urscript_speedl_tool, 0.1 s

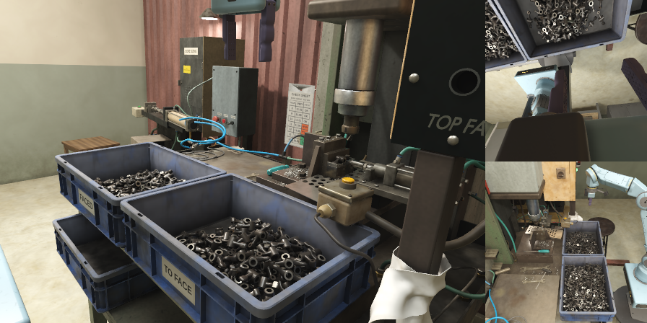R -16 -12 540, 3 100 4, 67 1 -74, 64. Base. Camera 396, 1 29 96, 100 -4 0

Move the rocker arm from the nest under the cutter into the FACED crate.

speedl(in_tool([0.162, 0.005, 0.119, 0.06, 0.45, 0.08]), a=5)
rq_move(168)
set_base([0.000, 0.000, 0.00])
